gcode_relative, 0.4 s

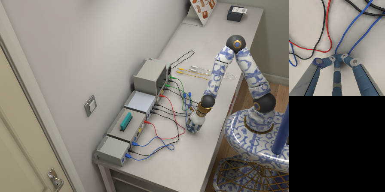R 408 133 837, 30 14 -94, -84 -42 -34, 0, tips 0 -4 147, 5 4 147, -5 4 146. Base. Camera 68 1230 2287, 35 -61 -71, -90 -43 -8

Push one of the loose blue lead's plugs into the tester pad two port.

G91 G1 X-16.5 Y34.0 Z0.0 A0.3 B-0.7 C-9.6 S27.5
